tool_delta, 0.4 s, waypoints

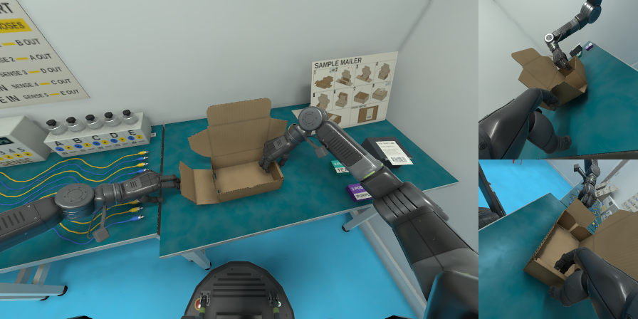R 128 525 372, 5 100 3, -97 6 -22, 25, tips 15 27 125, 24 67 125, 6 67 125, -10 40 62, -21 39 60. L -232 519 267, 34 89 30, -78 44 -44, 60, tips 15 -9 124, 24 -84 126, 6 -84 125, -10 -40 66, -22 -39 60. Base. Head 0 47. Camera 571, 0 79 62, 100 0 0

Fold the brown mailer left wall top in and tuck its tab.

R502498508500502500499t500500500i500500500m500500500r499500505l500500500 L502501511502500498501t500500500i500500500m500500500r500500499l500500500
